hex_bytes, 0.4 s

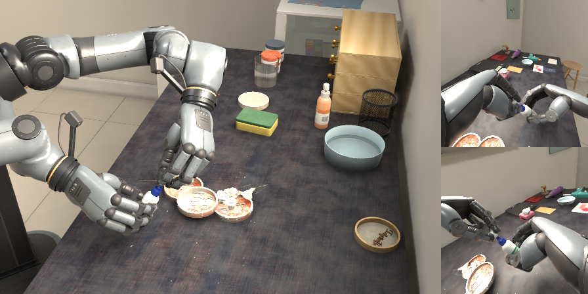R -133 594 669, 75 57 34, 41 0 -91, 19, tips 17 28 123, 25 64 124, 6 63 124, -14 61 121. L -96 541 682, -53 81 -26, -43 0 90, 2, tips 17 -36 123, 24 -54 125, 6 -53 124, -14 -43 57. Camera 1437, 0 57 82, 100 0 0

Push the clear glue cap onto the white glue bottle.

800800800800800800F338008008008008008008008008008008008007FC80F897800800800FFF800800800800800800800800800800800800
